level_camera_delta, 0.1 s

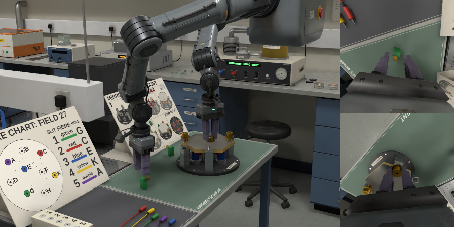R 136 546 1598, 0 100 0, -89 0 -47, 25. L -110 619 1478, 0 100 0, -52 0 86, 44. Base. Camera 695, -1 27 96, 100 2 0

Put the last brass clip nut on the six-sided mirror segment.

R496512496500491500475 L500500500 B500500500
